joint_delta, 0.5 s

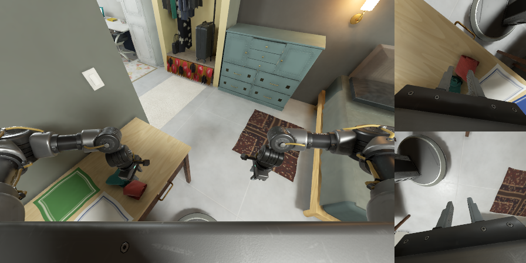R joints 67 46 -101 118 -71 -27 79, 368 -290 954, 0 1 -100, 98 -18 0, 33. L joints 66 49 -100 117 -71 -27 55, 367 309 953, 1 0 -100, -98 18 -1, 33. Torso joints 942. Base. Head 0 52. Camera 120 0 1631, 62 0 -79, 0 -100 0

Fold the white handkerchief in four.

R501499499504497498506500 L499503500503501499499500 B494500526
